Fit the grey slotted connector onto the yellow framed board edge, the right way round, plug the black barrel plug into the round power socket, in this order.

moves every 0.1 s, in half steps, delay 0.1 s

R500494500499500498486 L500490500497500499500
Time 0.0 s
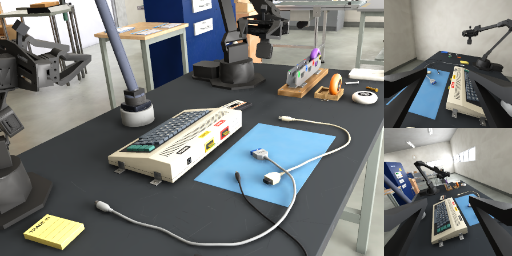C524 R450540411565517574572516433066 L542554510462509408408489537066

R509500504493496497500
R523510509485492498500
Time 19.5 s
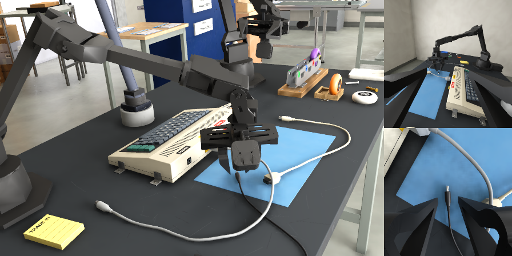C524 R518612425499598520600500504032 L542554510462509408408490537066

R500514504
hold
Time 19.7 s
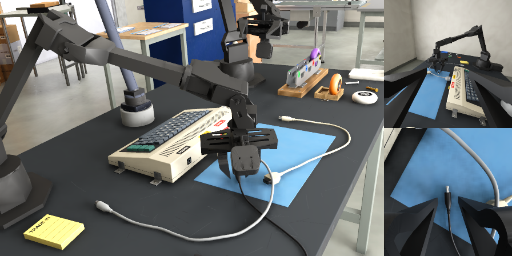C524 R518615425499598520600500505032 L542554510462509408408490537066

hold
R502498503502500499468
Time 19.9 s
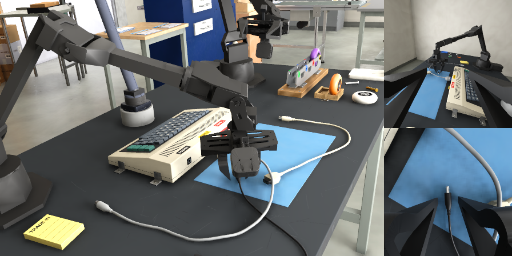C524 R517615425499598520600500505032 L542554510462509408408490537066

hold
hold
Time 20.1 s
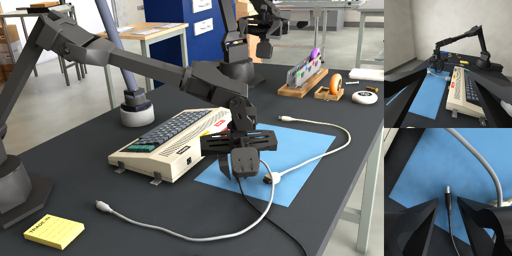C524 R517615426499598520600500505025 L542554510462509408408490537066

hold
hold
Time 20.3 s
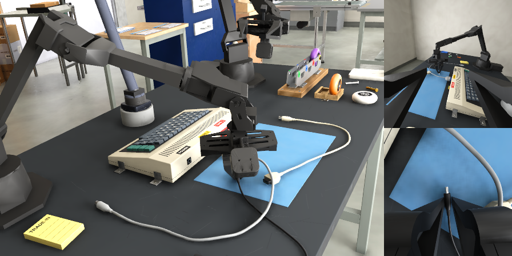C524 R517615426499598520600500505010 L542554510462509408408490537066

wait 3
R508456502499492491500
R509422504497484488500
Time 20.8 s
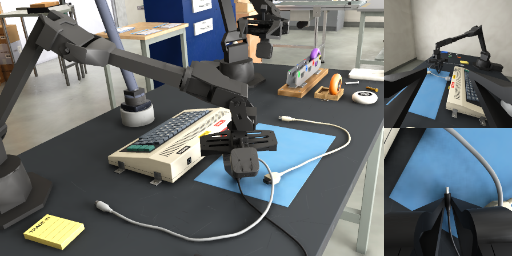C524 R517615426499598520600500505009 L542554510462509408408490537066

R503406505497468488500
R495398508496452486500
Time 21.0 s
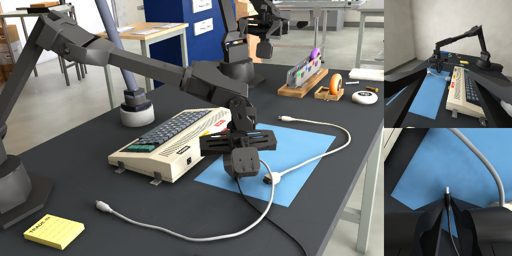C524 R516615426497598520600501509009 L542554510462509408408490537066

R485410510497438488500
R474432512497430492500
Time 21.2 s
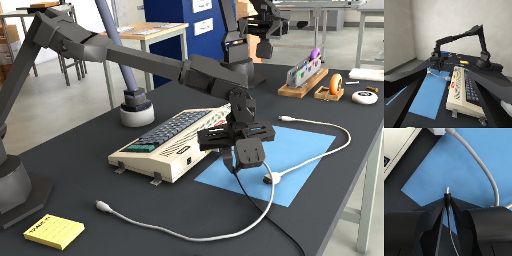C524 R515610426495598519597500522009 L542554510462509408408490537066

R470448512497428495500
R468456513497428495500
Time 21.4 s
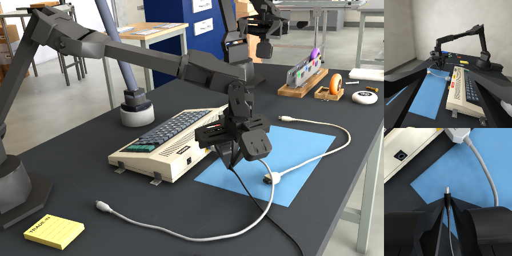C524 R513609427492598517591501541009 L542554510462509408408490537066

R468460513497432495500
R471458514497438492500
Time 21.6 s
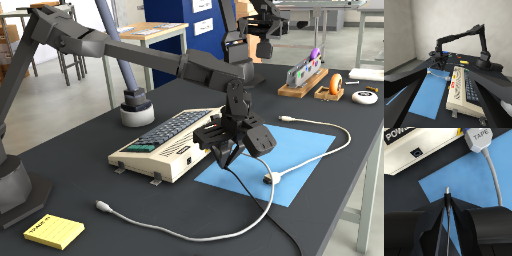C524 R510609428487598515581502558009 L542554510462509408408490537066

R475458513497448492500
R480458513499456491500
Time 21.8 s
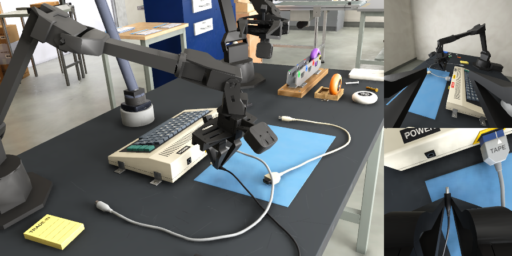C524 R507609429484598512570502571009 L542554510462509408408490537066

R478460514499464491500
R477462517499472491500
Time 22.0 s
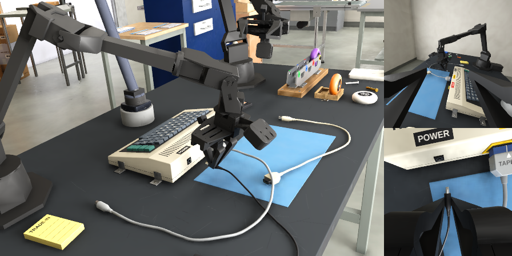C524 R505609429483598510561503579009 L542554510462509408408490537066

R478462518
R482462521501492490500
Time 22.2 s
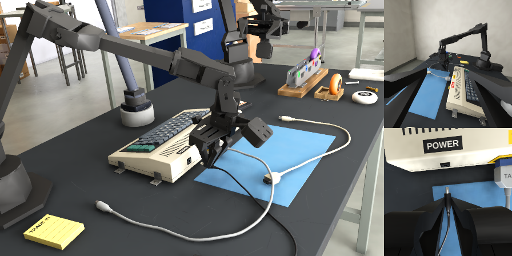C524 R503609430482598508556503583009 L542554510462509408408490537066

R487462520
R492462517
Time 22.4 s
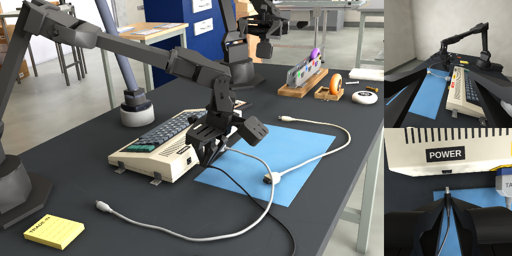C524 R500610432481598508554503584009 L542554510462509408408490537066

hold
hold
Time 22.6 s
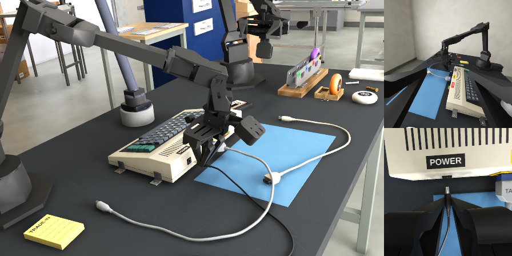C524 R499610433481598508554503584009 L542554510462509408408490537066

hold
hold
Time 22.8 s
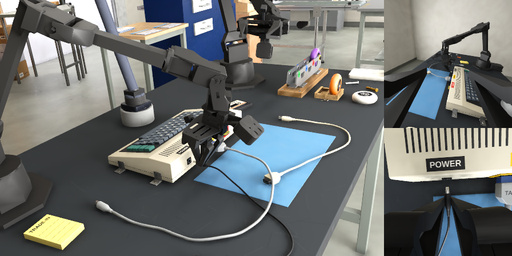C524 R499610433481598508554503584009 L542554510462509408408490537066

hold
R504462507
R501464509
R500464512
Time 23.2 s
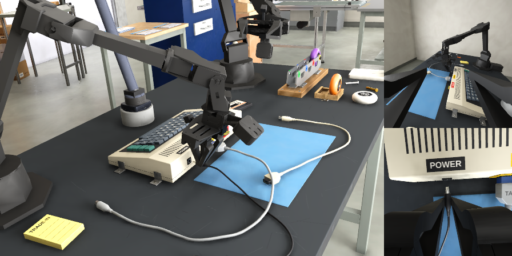C524 R499610433481598508554503584009 L542554510462509408408490537066

R500464512
hold
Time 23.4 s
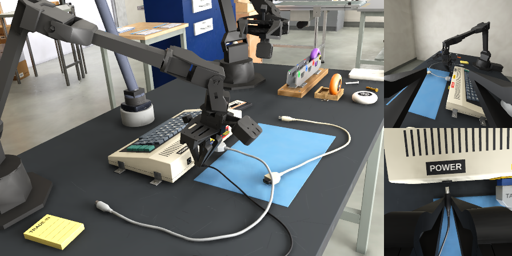C524 R498610434481598508554503584009 L542554510462509408408490537066

hold
hold
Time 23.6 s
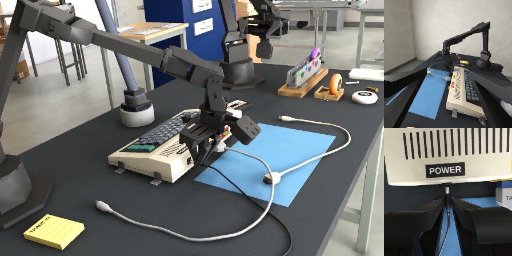C524 R498610434481598508554503584009 L542554510462509408408490537066

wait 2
R506460506
R504460507
R503460508
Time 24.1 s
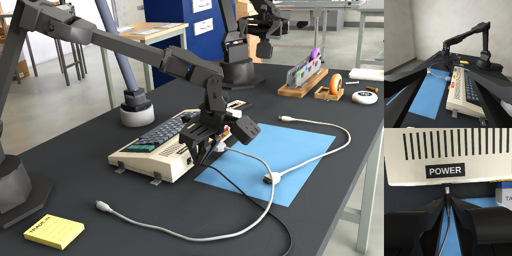C524 R497610434481598508554503584009 L542554510462509408408490537066

R503460508
R503462508
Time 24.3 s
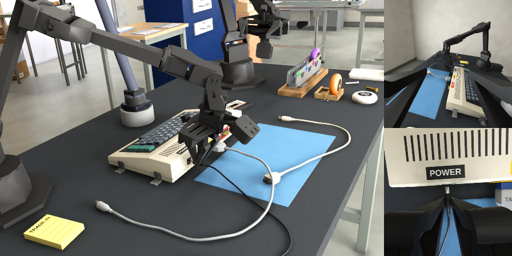C524 R497610435481598508554503584009 L542554510462509408408490537066

R503462508
R503462508
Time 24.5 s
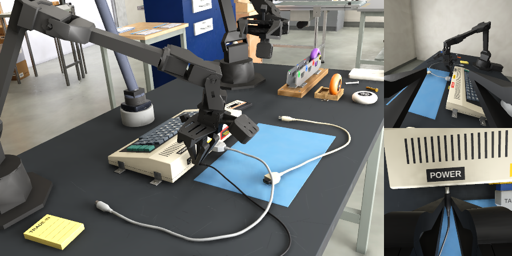C524 R497610435481598508554503584009 L542554510462509408408490537066

R501462509
R500462512
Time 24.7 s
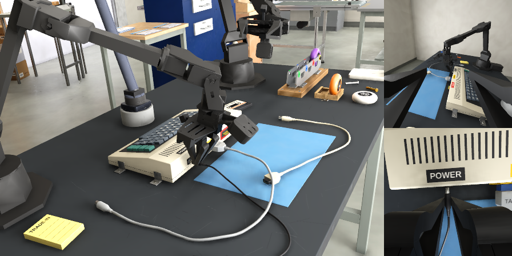C524 R497610435482598508554503584009 L542554510462509408408490537066

R500464514
hold
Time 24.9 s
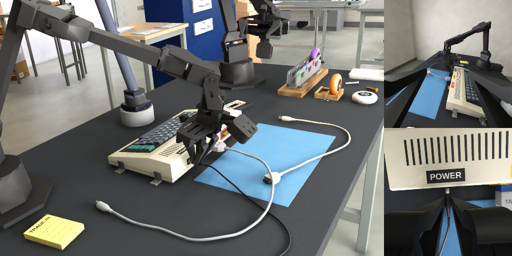C524 R496610435482598508554503584009 L542554510462509408408490537066

hold
R501464513503498493500
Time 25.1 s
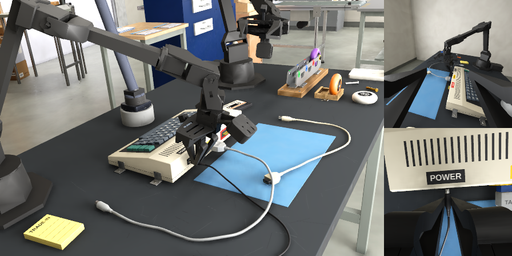C524 R496610435482598508554503584009 L542554510462509408408490537066

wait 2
R500464514505500492500
R496466519
R490468525
R485470533507498496500
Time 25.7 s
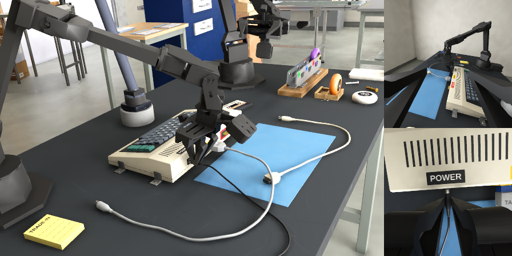C524 R496610435482598508555503584009 L542554510462509408408490537066

R482470540
R479472546507496500500
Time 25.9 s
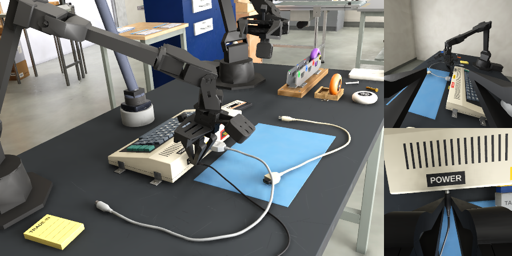C524 R496610435483598508555502583009 L542554510462509408408490537066

hold
hold
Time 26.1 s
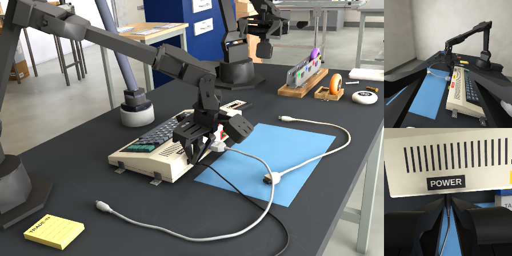C524 R495610436483598509555502583009 L542554510462509408408490537066

hold
R487472539
R494474528505496497500
R502474515502498496500
R509474504500498493500
R515472493499498491500
R515472490
R515474490
R514474496
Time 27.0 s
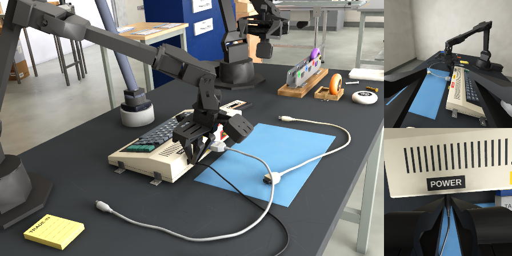C524 R495610436483598508555502584009 L542554510462509408408490537066

R510476501500500493500
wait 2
R510476501500500493518
hold
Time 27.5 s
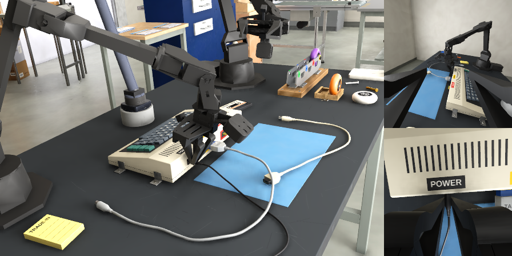C524 R495610436483598508555502584009 L542554510462509408408490537066

hold
R510472501
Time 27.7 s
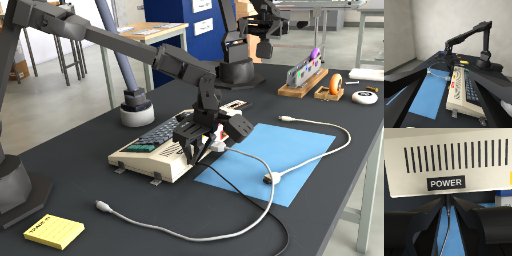C524 R495610436483598508555502584020 L542554510462509408408490537066

R515456498501500490500
R522434493501500487500
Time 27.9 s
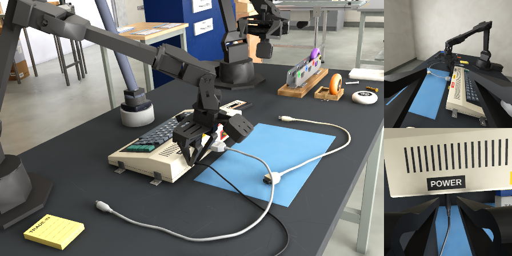C524 R495610436483598508555502584027 L542554510462509408408490537066

R526408488500502486500
R522388482500502481500
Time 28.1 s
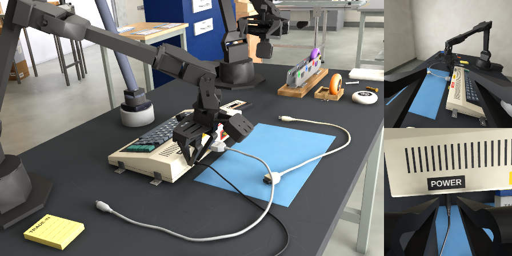C524 R495609436483598508555503584027 L542554510462509408408490537066

R498382475499502468500
R468388468498502452500
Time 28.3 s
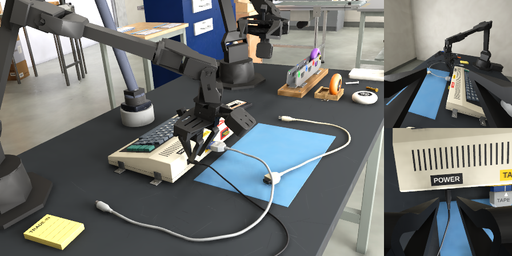C524 R496605435484598508555502584027 L542554510462509408408490537066

R442400464497504438500
R429414462495506432500
